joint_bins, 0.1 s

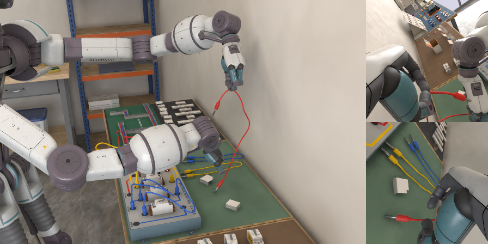R joints 64 10 -56 63 77 -62 -83, 804 139 101, 42 14 -89, -32 95 0, 12, tips 24 35 133, 26 81 135, 9 54 93. L joints 87 36 -59 68 94 -77 -33, 833 187 399, 1 -3 -100, -47 88 -3, 0, tips 24 -48 134, 28 -65 136, 9 -56 79. Torso joints 568. Base. Camera 1005 -1167 843, -24 89 -38, 97 24 -4

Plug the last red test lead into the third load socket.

128 128 128 128 128 128 128 26 128 128 128 128 128 128 128 128 128 128 128 128 128 128 128 128 1 128 128 128 128 128 128 128 128 128 128 128 128 128
